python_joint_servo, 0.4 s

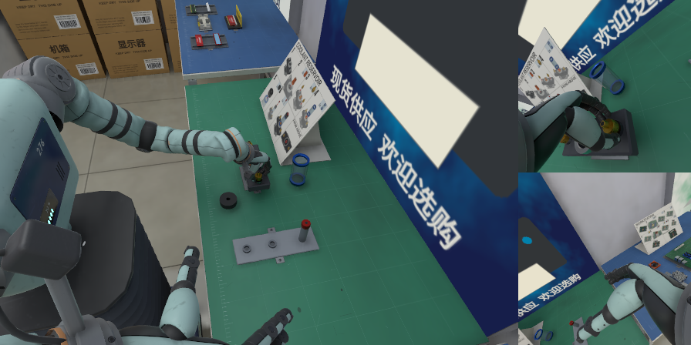R joints -3 93 54 129 -109 90 -89, 363 -304 528, 44 75 -48, 70 -63 -33, 81, tips 13 -10 103, 18 89 104, 3 90 105. L joints 29 23 -26 100 39 -115 100, 510 206 88, -1 0 -100, -87 -49 1, 29, tips 13 -18 104, 20 -61 105, 5 -60 105. Torso joints 313. Base. Camera 352 -412 801, 17 65 -74, 98 -22 3
right.servo_j([-0.060, 1.618, 0.943, 2.250, -1.895, 1.575, -1.557])
right.gripper.move(0.081)
right.move_thumb(0.013, -0.010, 0.103)
right.move_index(0.018, 0.089, 0.104)
right.move_middle(0.003, 0.090, 0.105)
left.servo_j([0.513, 0.408, -0.460, 1.742, 0.677, -2.012, 1.739])
left.gripper.move(0.029)
left.move_thumb(0.013, -0.018, 0.104)
left.move_index(0.020, -0.061, 0.105)
left.move_middle(0.005, -0.060, 0.105)
torso.move(0.313)
base.move(0.000, 0.000, 0.000)

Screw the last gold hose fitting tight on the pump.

right.servo_j([-0.059, 1.619, 0.943, 2.252, -1.894, 1.575, -1.555])
left.servo_j([0.525, 0.223, -0.369, 1.652, 0.549, -2.250, 2.015])
left.gripper.move(0.004)
left.move_thumb(0.013, -0.027, 0.105)
left.move_index(0.020, -0.052, 0.106)
left.move_middle(0.005, -0.052, 0.106)
